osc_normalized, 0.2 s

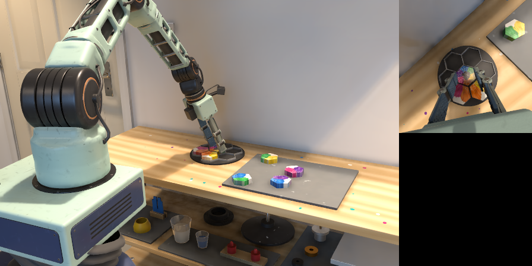R 697 2 40, 31 -20 -93, -56 -83 0, 48. Camera -521 -522 531, 85 41 -32, 42 -91 -5

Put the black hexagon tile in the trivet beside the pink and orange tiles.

[0.000, 0.000, 0.000, 0.000, 0.000, 0.000, 0.08]
